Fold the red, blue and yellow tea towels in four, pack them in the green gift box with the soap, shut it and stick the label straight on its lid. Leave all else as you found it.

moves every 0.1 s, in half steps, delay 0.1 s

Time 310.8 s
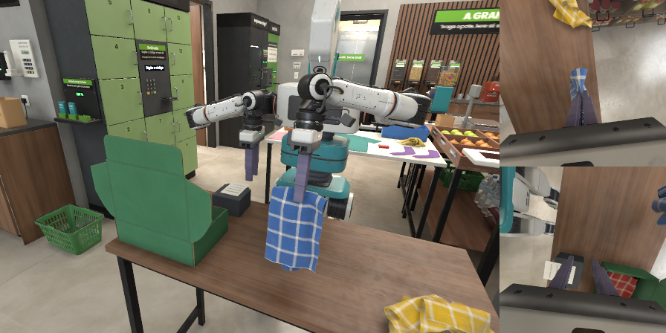C522 R504597470500600500467500406045e450554517 L532580397493599484461483410003e607529431

hold
hold
hold
hold
hold
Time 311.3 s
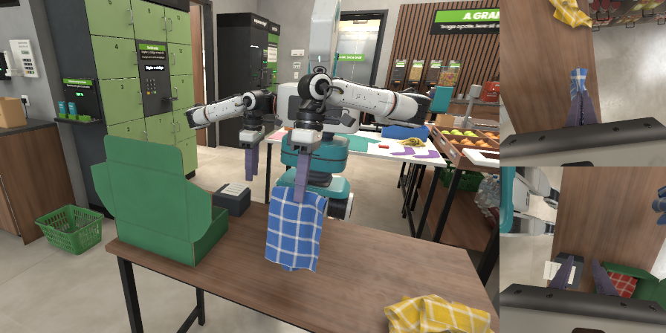C522 R504597470500600500467500406045e450554517 L532580397493599484461483410003e607529431

hold
L498508494497500500500
L494516489496500501500
L493520488496500501500
L493520488496500501500
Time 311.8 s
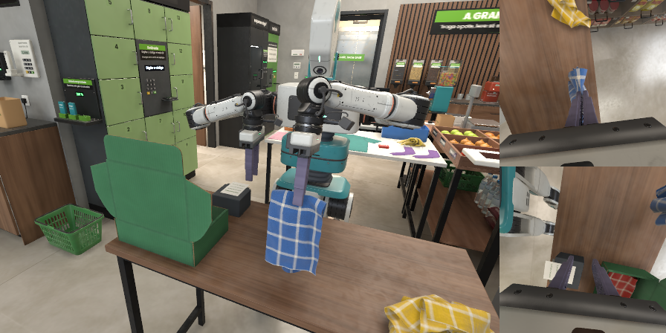C522 R504597470500600500467500406045e450554517 L531582395492598482461481410003e606530431

L495520487494500502500
L496520488
L499518498497500502500
L503518510494500502500
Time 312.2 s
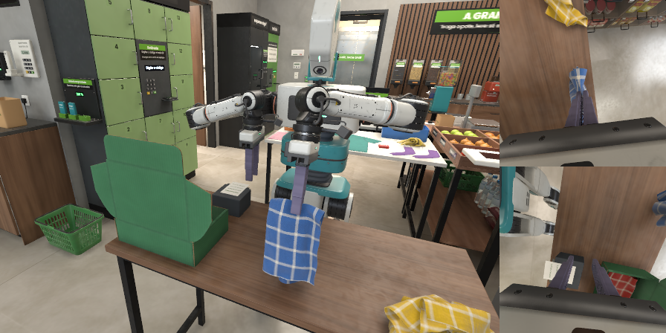C522 R504597470500600500467500406045e450554517 L530587393491597479461478411003e606532430

L507518515494500502500
L508520517497500502500
L507520515498500501500e518500496
L507518515497500502500e518498496
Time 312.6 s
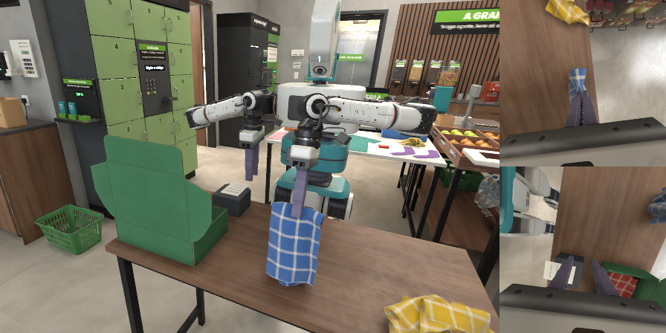C522 R504597470500600500467500406045e450554517 L532592396490596476462474411003e611534429

L507516515496500501500e518506496
L508518517496500501500
L510520523497500502500
L513524526494500502500
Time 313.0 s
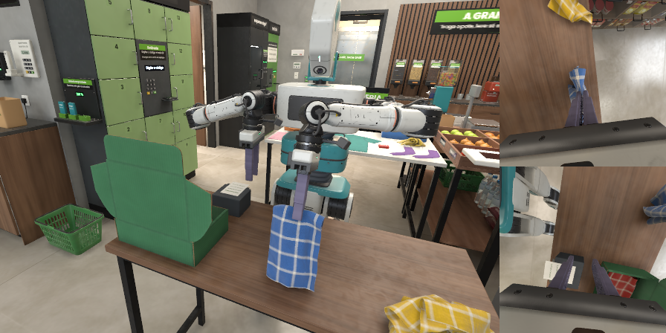C522 R504597470500600500467500406045e450554517 L533596400488595472462470412003e616536428

L513526530494500502500
L513526530494500502500
L512526529494500502500
L512526529494500502500
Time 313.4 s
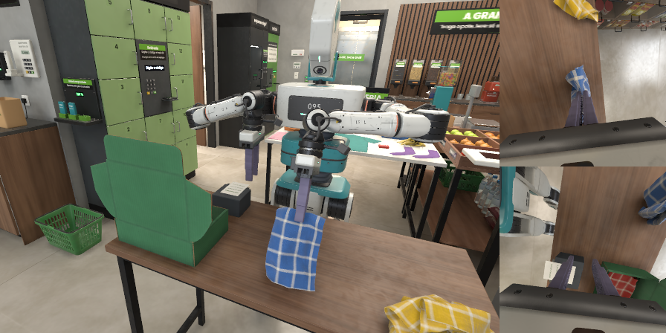C522 R504597470500600500467500406045e450554517 L536602407487594467463465414003e620538427

L513526530494502502500
L513524530492500503500
L512524529494500505500
L511526530494500502500
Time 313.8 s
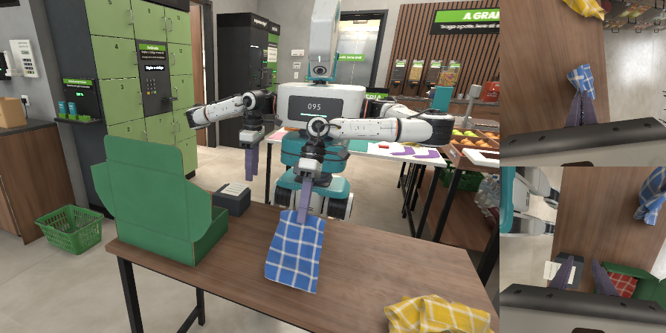C522 R504597470500600500467500406045e450554517 L539606413484591463464460416003e623541427

L513526530494500502500
L513524530494500502500e507506499
L513524530494500502500
L511524530494500502500
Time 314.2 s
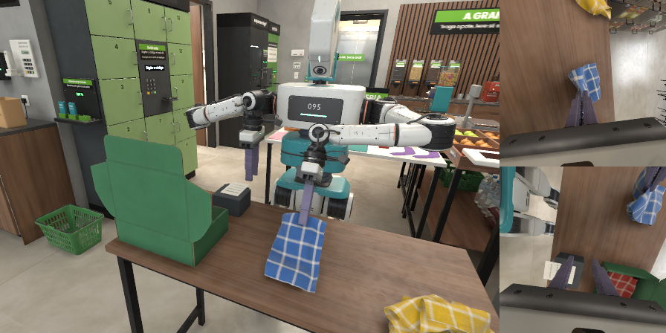C522 R504597470500600500467500406045e450554517 L542613420482589458465454418003e625544427

L512526529494500502500
L512526529492500503500
L514524527492500503500
L512522529494500502500
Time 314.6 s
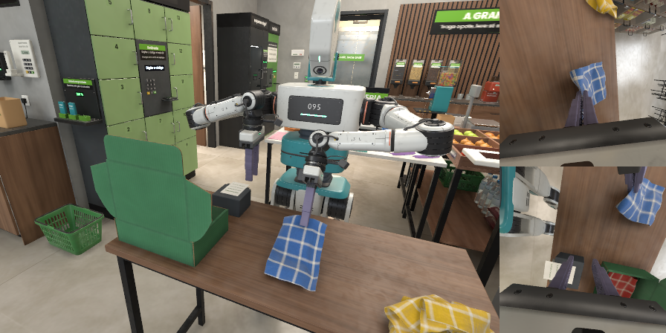C522 R504597470500600500467500406045e450554517 L544618426480586454466450421003e625546427

L511520527494500502500
L511520527494500502500
L513520526494500502500
L513522526494500502500
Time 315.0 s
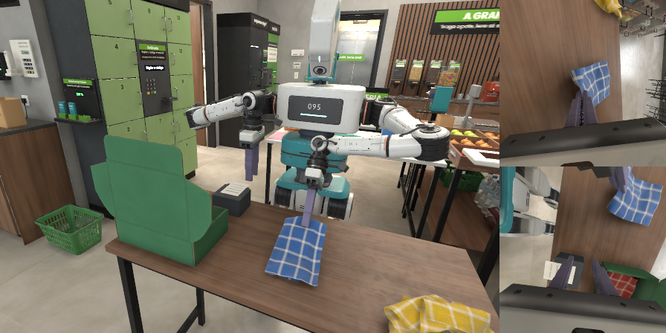C522 R504597470500600500467500406045e450554517 L547623433479583449467445423003e624552427

L511522527494500502500
L511520527494500502500
L511520527494500502500
L511520527494500502500e482516504
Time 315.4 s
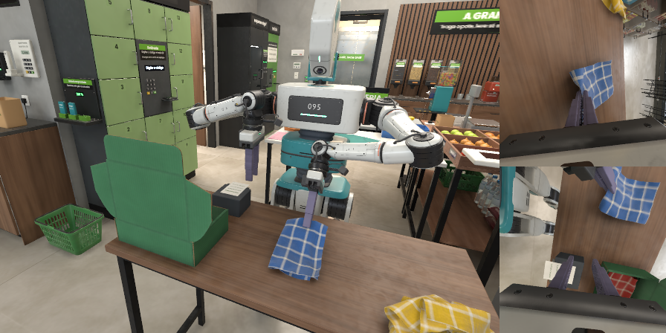C522 R504597470500600500467500406045e450554517 L550627439477581445468441426003e621557428

L513522526494500502500
L513520526494500502500
L513520526494500502500
L508518524495500504500
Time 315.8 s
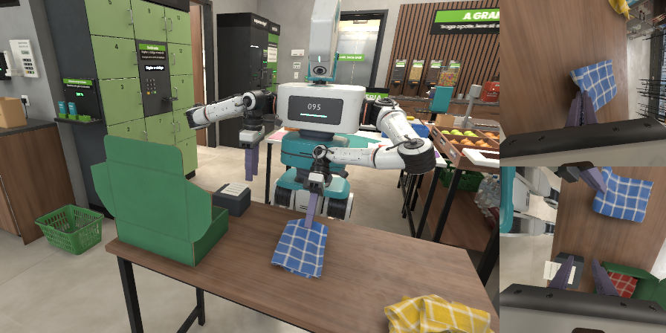C522 R504597470500600500467500406045e450554517 L552631444476578442469437429003e618560429

L505512516
hold
hold
hold
hold
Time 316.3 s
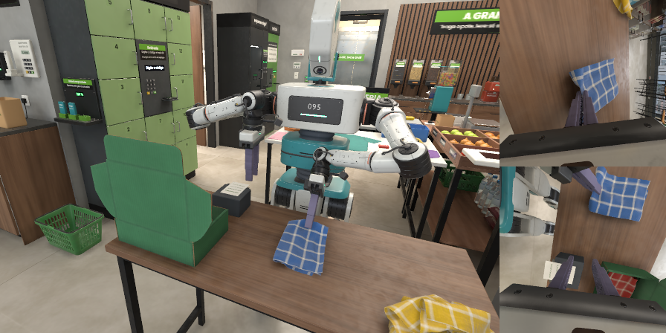C522 R504597470500600500467500406045e450554517 L553634446475577441470436429003e617564430

L500500500499502498510
L501498502499502498521
L501496502
L501496502500500500523
L502498503
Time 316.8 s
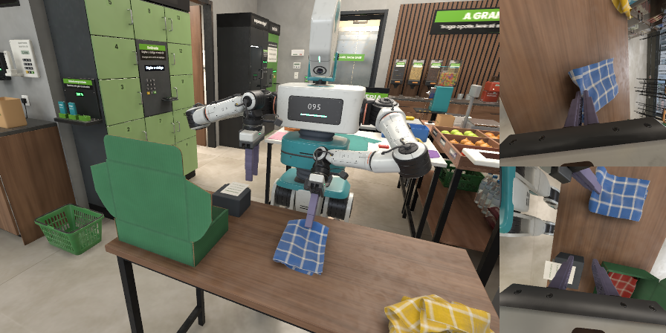C522 R504597470500600500467500406045e450554517 L553633447475577441469436430015e616563430

L502498503502500499500
L501500504
L502498506504500499500
L508494517513500495500
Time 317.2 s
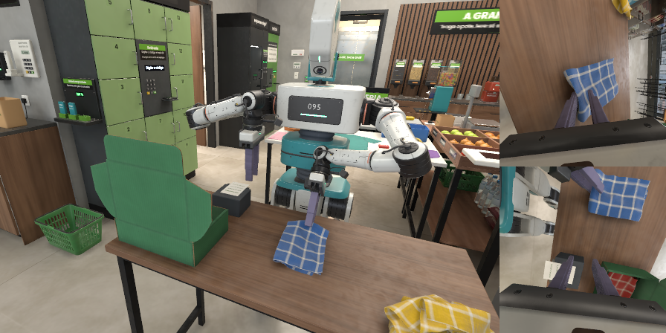C522 R504597470500600500467500406045e450554517 L554633447475577442469436429026e616563430

L513490526524500489500
L515488532529500488500
L515486532529500488500
L513486533529500488500
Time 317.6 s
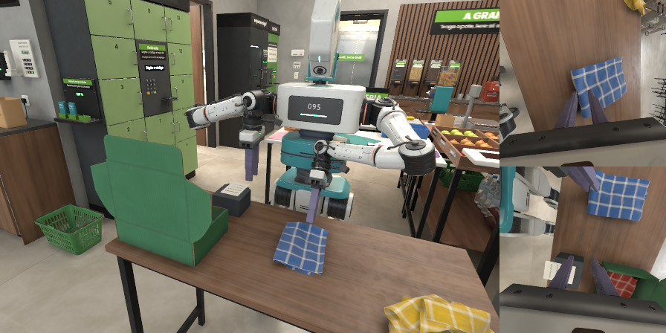C522 R504597470500600500467500406045e450554517 L556631452480587454465450421026e620561429

L515486529529498488512
L523476510525494490500e533474494
L529464488522488493523
L531460478521486494500
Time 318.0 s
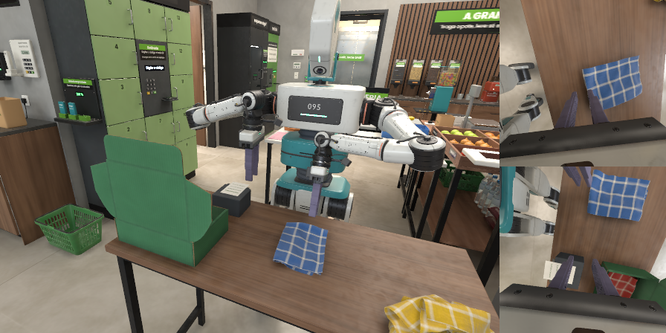C522 R504597470500600500467500406045e450554517 L560627458489596473463471412034e625556428

L533462477521484494511
L531462478521484494500
L530462474518484494505
L535464457512478496500
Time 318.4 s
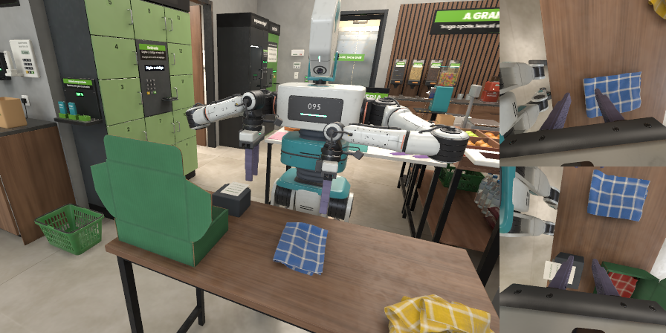C522 R504597470500600500467500406045e450554517 L567618453495599488473488405060e637551428

L539468439506470501505
L541470432501466502500
L541472432500466500505
L538470432500466500500
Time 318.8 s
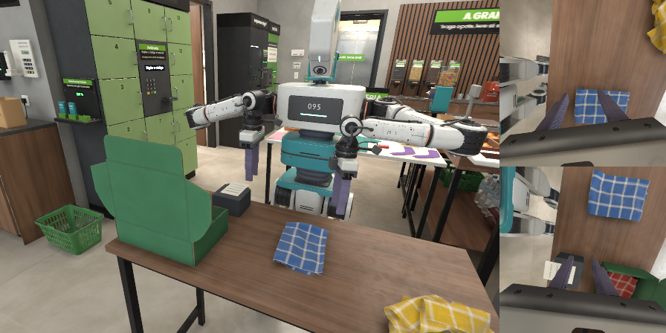C522 R504597470500600500467500406045e450554517 L576609439498600494497494400075e653546431

L540470431501466502505
L540470431501466502500
L540470431500466500505
L538470432500466500500
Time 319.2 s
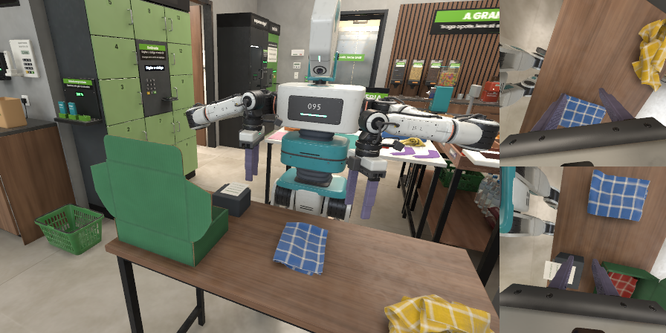C522 R504597470500600500467500406045e450554517 L585603424498600495523496403085e661544435

L538470432501466502505e520482512
L540472431501466502500
L536472436498470501500
L522482463498482501500
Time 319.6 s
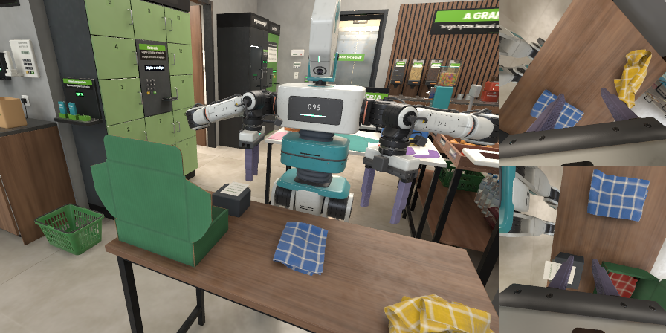C522 R504597470500600500467500406045e450554517 L594596409498600496547497412090e665541437

hold
L500500500
L500502500499500498500
R506502498
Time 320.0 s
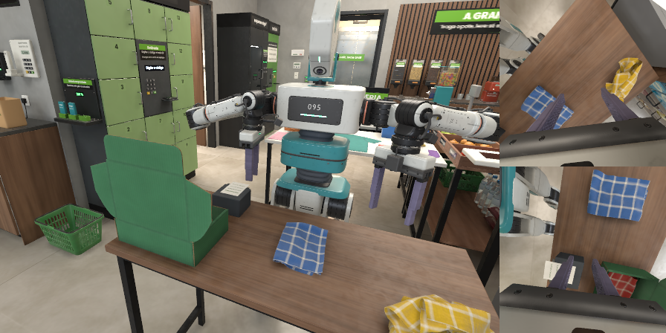C522 R504597470500600500467500406045e450554517 L595595406498600495552497415090e665541437

R528514491e511486479
R552528482e517478466
R563532476500502500500e527482456
R564534478e536498452 L500500500
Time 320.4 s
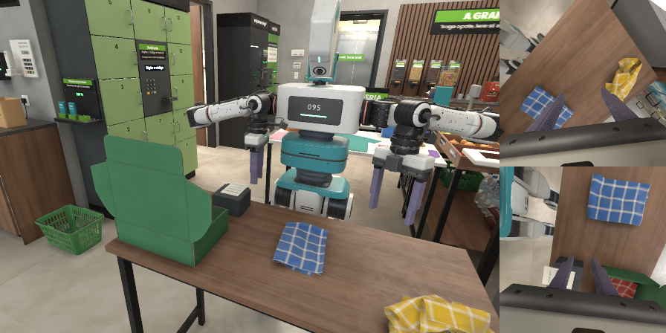C522 R510600468500600500467500406045e452552513 L595595406498600495552496415090e665541437

R564534478e539510452
R563534476e550552453
R563532476e569604459
R564532478e580610466
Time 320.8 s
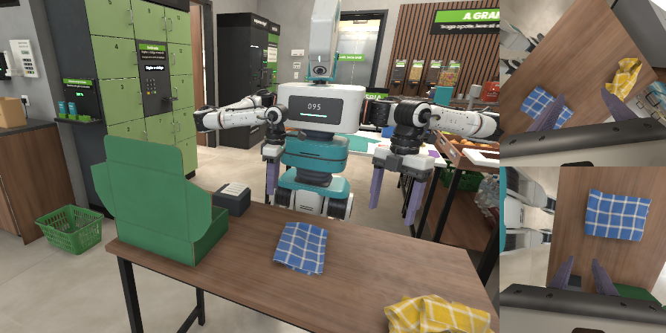C522 R524608463500600500466500406045e462556502 L595595406498600495552496415090e665541437

R564534478500502500500e576576471
R562534479e567550475
R554536481e552532482
R544540481
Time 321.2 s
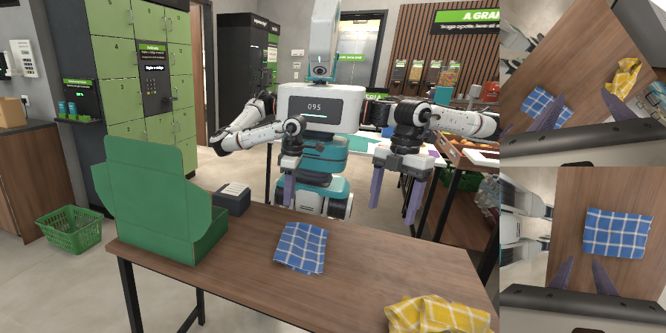C522 R538615458500600501465501406045e478574495 L595595406498600495552496415090e665541437

R541540481
R541540481
R542542482
R538540483
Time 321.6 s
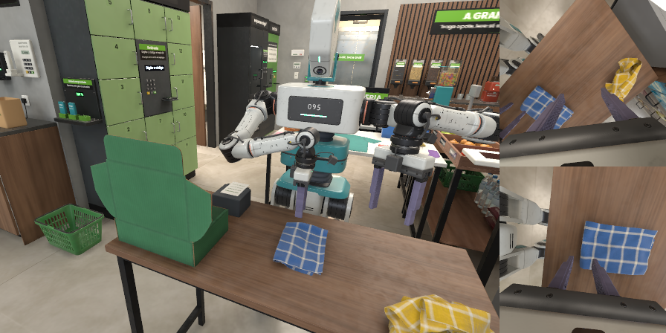C522 R548624454500600501465501406045e487578492 L595595406498600495552496415090e665541437

R523534490
R508526497
R500524500
R500522500
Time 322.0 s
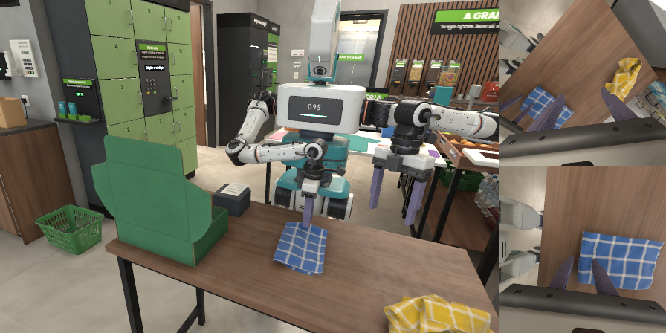C522 R553632452500600501466501406045e492581491 L595595406498600495552496415090e665541437

R500514500
hold
hold
hold
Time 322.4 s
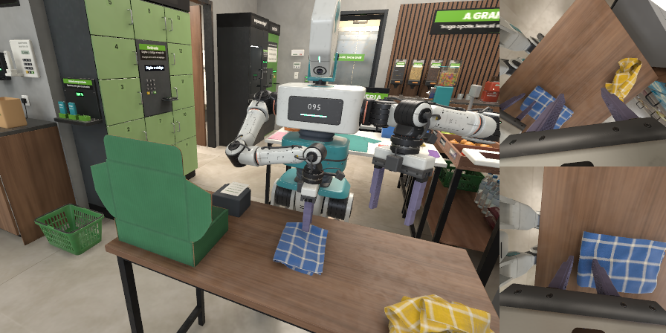C522 R553635452500600500465500406045e492582492 L595595406498600495552496415090e665541437

R499508498
R498514497
R498512497
hold
R500500500
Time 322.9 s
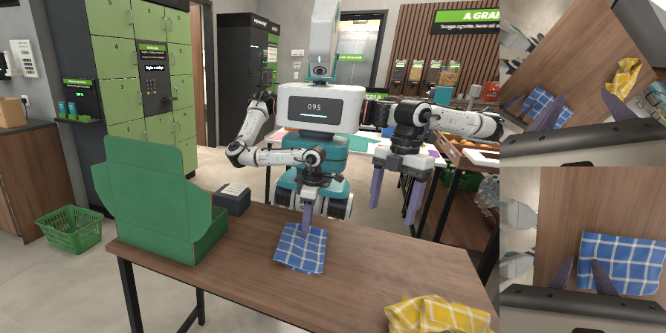C522 R553637451500600500465500406045e491583493 L595595406498600495552496415090e665541437

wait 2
R500502500
R500506500
R500508500
R500508500
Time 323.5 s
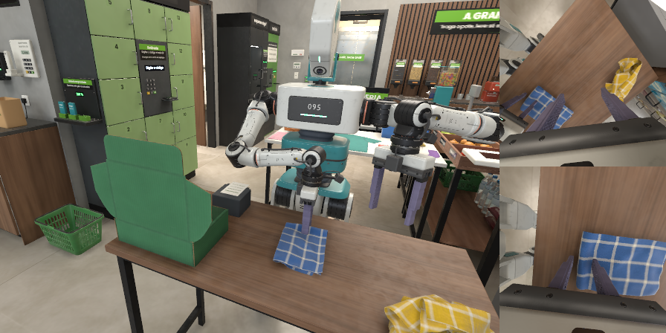C522 R553638451500600500465500406045e492583493 L595595406498600495552496415090e665541437

R500506500
R500506500
R500506500
R500506500500500500493
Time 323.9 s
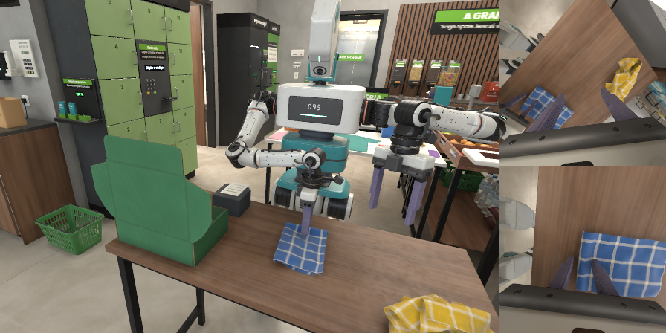C522 R553639451500600500465500406045e492584493 L595595406498600495552496415090e665541437

hold
R501504502
hold
hold
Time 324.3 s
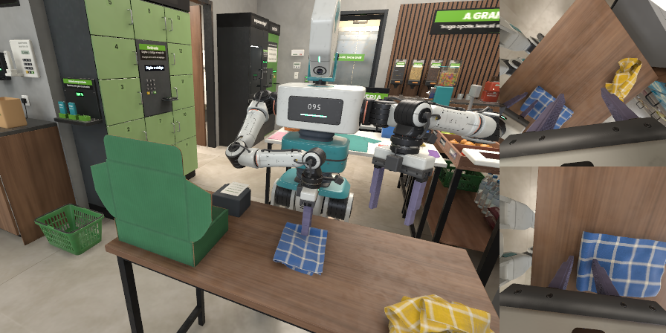C522 R553639451500600500465500406045e492584493 L595595406498600495552496415090e665541437

hold
hold
hold
R501506502500498500494
R500506500
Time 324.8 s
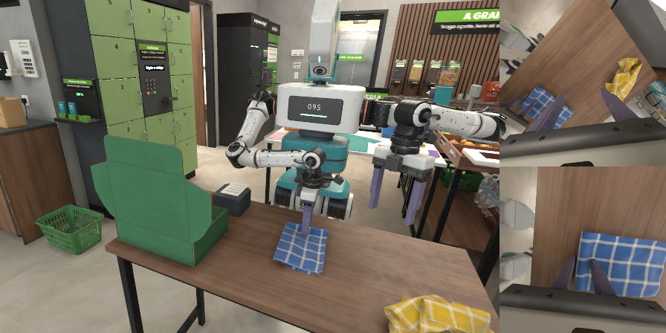C522 R553639451500600499466499406032e492584493 L595595406498600495552496415090e665541437

R499506498502500499493
R499506496
R499506496502500499493
R498506494
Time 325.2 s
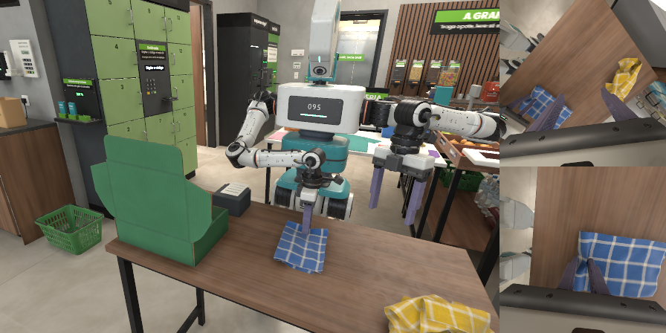C522 R553639450500600499466499406020e492584493 L595595406498600495552496415090e665541437

R498506497502500499493
R496506495
R496506495501500502495
R498506494
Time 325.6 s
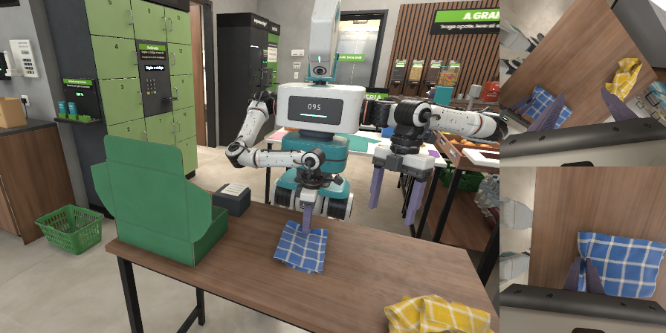C522 R552639450501600499466500406013e491584493 L595595406498600495552496415090e665541437

R499506496500500500495
R498506494
R498508494
R497508492
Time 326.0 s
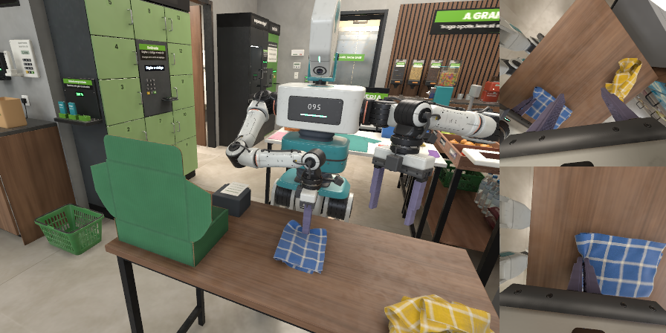C522 R552639449500600499466499406004e492583493 L595595406498600495552496415090e665541437

R495506494
hold
hold
hold
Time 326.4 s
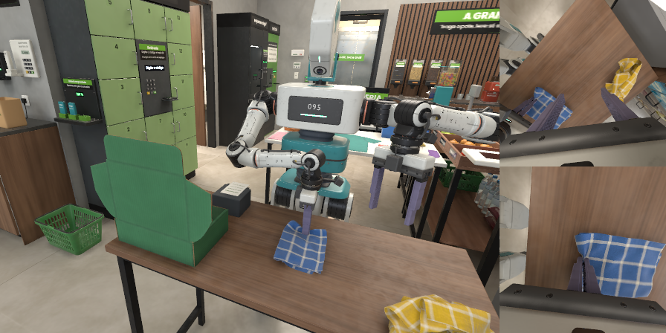C522 R552639448500600499466499406004e492583492 L595595406498600495552496415090e665541437

R497508500
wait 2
R498492497
R496480495
R499474496503500500500
R498472497
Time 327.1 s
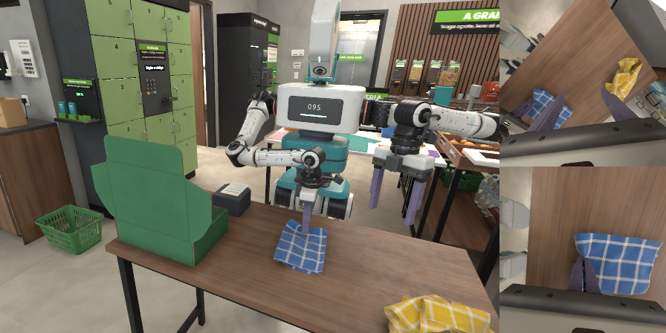C522 R551636447500600500466500406004e492581491 L595595406498600495552496415090e665541437

R498470497
R498468494
R491460489500496500500
R482452484500490500500
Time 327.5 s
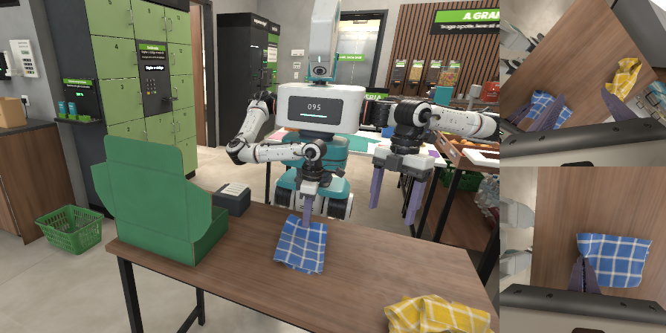C522 R551629446500600500467500406004e492579490 L595595406498600495552496415090e665541437

R478450482501488502500
R478450482501490502500e485452484
R481450482500490500500e476434483
R478448482500490500500e475430487
